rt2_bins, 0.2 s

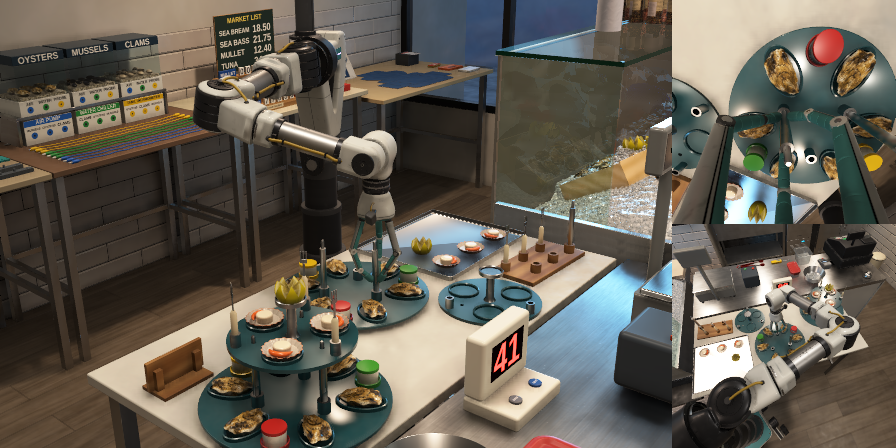R 326 -560 73, 0 0 -100, -92 38 0, 9, tips 0 -10 198, 9 6 199, -10 5 199. Base. Camera 762 -2118 820, -30 88 -36, 95 31 -2

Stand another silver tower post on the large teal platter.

0 128 128 127 128 128 128 255 128 128 128 127 128 128 129 129 128 128 128 128
